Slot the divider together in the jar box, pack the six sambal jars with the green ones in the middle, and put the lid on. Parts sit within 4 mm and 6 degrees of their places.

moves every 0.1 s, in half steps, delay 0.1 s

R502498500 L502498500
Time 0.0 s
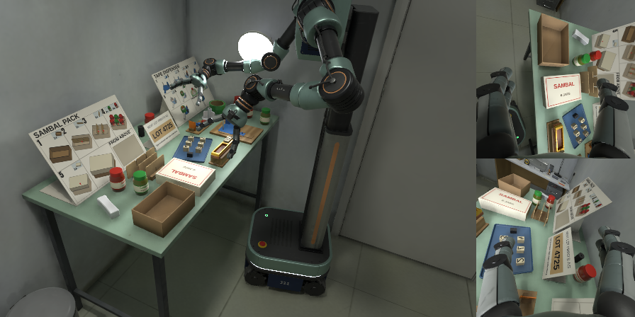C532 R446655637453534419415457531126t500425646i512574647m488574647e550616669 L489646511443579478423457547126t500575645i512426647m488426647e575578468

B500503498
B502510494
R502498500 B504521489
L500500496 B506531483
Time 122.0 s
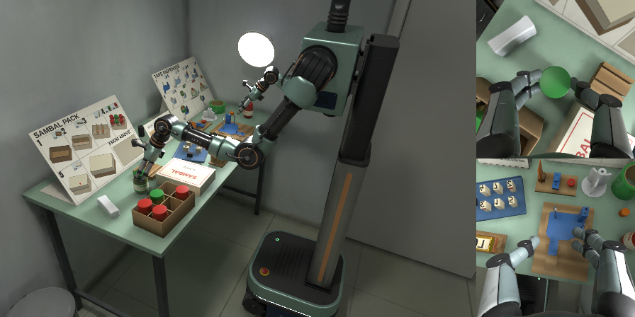C532 R515674646444582514523500597050t500466645i512533647m488533646e622651623 L418686517453588496492500600039t500528645i512473646m488472646e520645494

L504404498
L515400485500496500500
L531406471500490500500
L553434448498486498500
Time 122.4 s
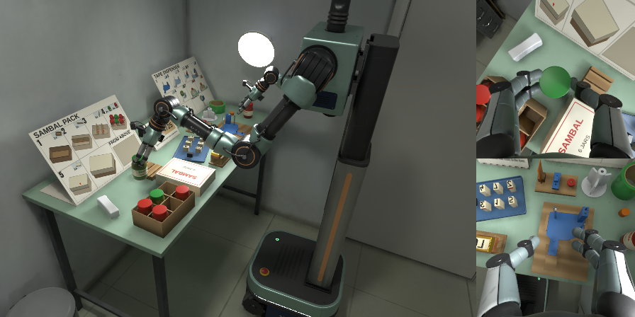C532 R515674646444582513523500597050t500466645i512533647m488533646e622651623 L421666514452588495488499599039t500528645i512473646m488472646e518644491

L570466432498482498500
L579488423500478498500
L581496419500478498500
L579502423500478498500
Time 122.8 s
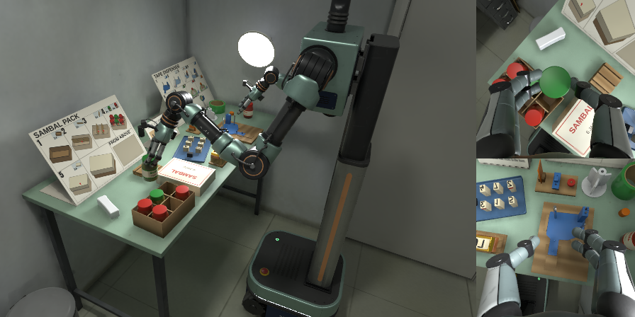C532 R515674646444582513523500597050t500466645i512533647m488533646e622651623 L436662499454588488474500597039t500528645i512473646m488472646e526645472

L577508426500480496500
L566510436500482496500
L555508445500484498500
L542506460500488498500
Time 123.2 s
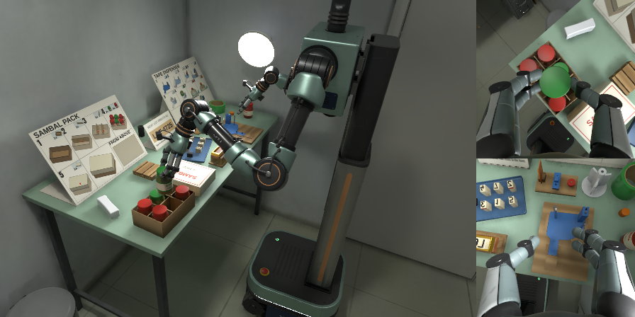C532 R515674646444582514523500597050t500466645i512533647m488533646e622651623 L450664485458589482461500592039t500528645i512473646m488472646e534637449

L528502474500492498500
L515500487
hold
hold
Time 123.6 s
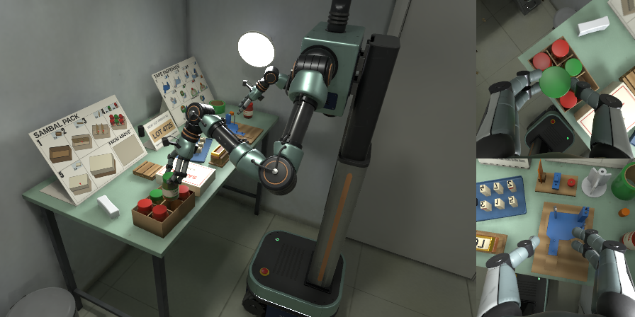C532 R515674646444582514523500597050t500466645i512533647m488533646e622651623 L454664481459589481458500591039t500528645i512473646m488472646e536632442

hold
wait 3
L504516500
L504534500498500500500
L504540500
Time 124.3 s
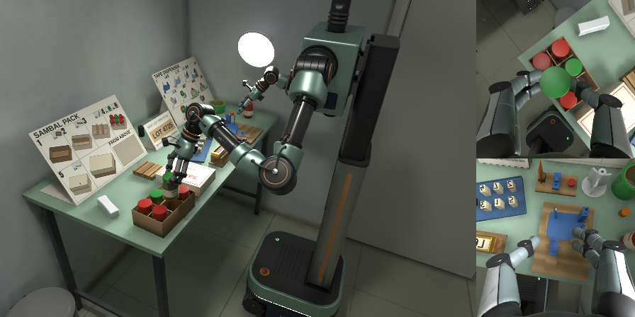C532 R515674646444582514523500597050t500466645i512533647m488533646e622651623 L454667481459589481458501591039t500528645i512473646m488472646e538634444

L504536500
L502542500
L502550500
L502556500
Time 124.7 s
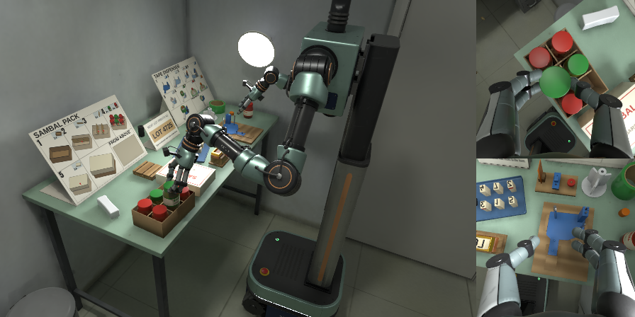C532 R515674646444582514523500597050t500466645i512533647m488533646e622651623 L454677481459589480458501591039t500528645i512473646m488472646e542639449

L502556500
L504544502
L504528502
L502514500
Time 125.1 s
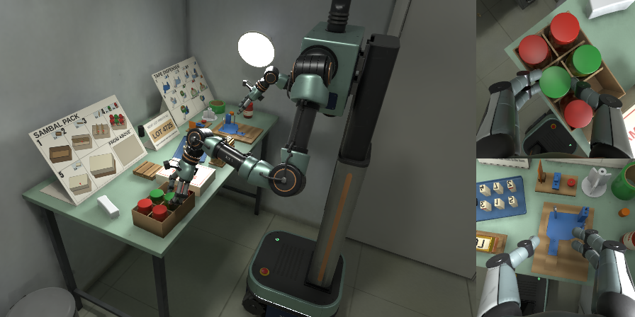C532 R515674646444582514523500597050t500466645i512533647m488533646e622651623 L454687481460589480458501591039t500528645i512473646m488472646e546643453

hold
hold
hold
hold
R505498510500508500500t500496500i500504500m500504500 Lt500488497i500510498m500509498
